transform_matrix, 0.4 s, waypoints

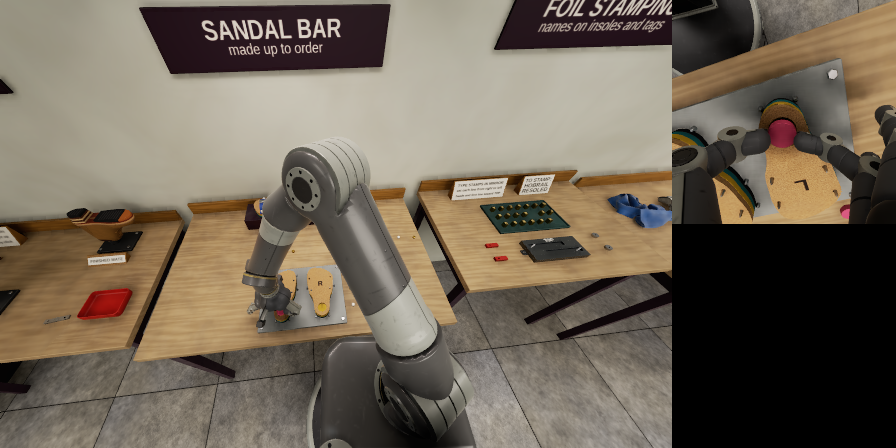R 314 354 877, 0 0 -100, 26 97 0, 23, tips 0 -26 158, 30 105 171, 0 20 160, -30 106 171. Base. Camera 18 156 1702, 65 -1 -76, -1 -100 0
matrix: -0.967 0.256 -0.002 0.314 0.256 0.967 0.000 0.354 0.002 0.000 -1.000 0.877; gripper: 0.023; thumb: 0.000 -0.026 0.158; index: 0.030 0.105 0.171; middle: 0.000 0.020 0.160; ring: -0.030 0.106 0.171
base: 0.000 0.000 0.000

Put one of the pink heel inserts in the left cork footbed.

matrix: -0.967 0.256 -0.001 0.314 0.256 0.967 0.001 0.354 0.001 0.001 -1.000 0.868; gripper: 0.008; thumb: 0.000 -0.023 0.157; middle: 0.000 0.016 0.158; ring: -0.030 0.105 0.171
